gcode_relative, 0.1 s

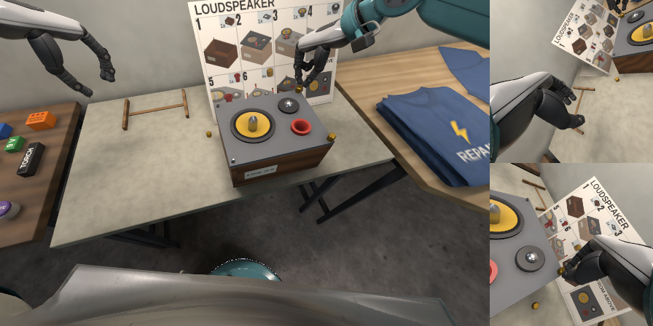R 621 -112 148, 0 0 -100, 64 76 0, 0, tips 15 39 124, 16 56 126, 7 43 74. L 485 319 214, 0 0 -100, -94 34 0, 35, tips 15 -22 125, 21 -72 125, 4 -72 125. Base. Camera 198 5 425, 51 4 -86, 8 -100 0

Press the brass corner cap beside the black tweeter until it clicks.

T1 G91 G1 X0.0 Y0.0 Z-2.5
T2 G91 G1 X0.0 Y0.0 Z0.0 A0.0 B0.0 C0.0 S35.5
